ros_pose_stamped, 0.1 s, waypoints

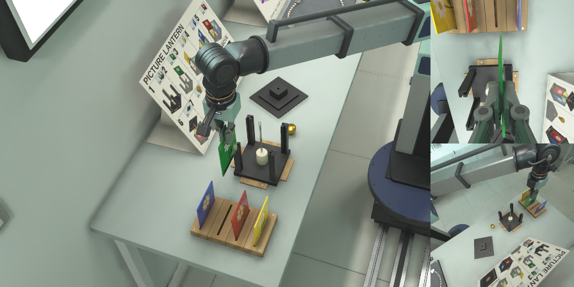R 709 -501 246, 0 0 -100, 0 -100 0, 2. Camera 1430 -112 1186, -56 -33 -76, -39 92 -11
pose: {position: {x: 0.7086, y: -0.5009, z: 0.2463}, orientation: {x: 1.000, y: 0.000, z: 0.002, w: 0.000}}
gripper: {position: 0.0017}

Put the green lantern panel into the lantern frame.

pose: {position: {x: 0.6261, y: -0.5113, z: 0.2626}, orientation: {x: 1.000, y: 0.000, z: 0.000, w: 0.000}}
gripper: {position: 0.0000}
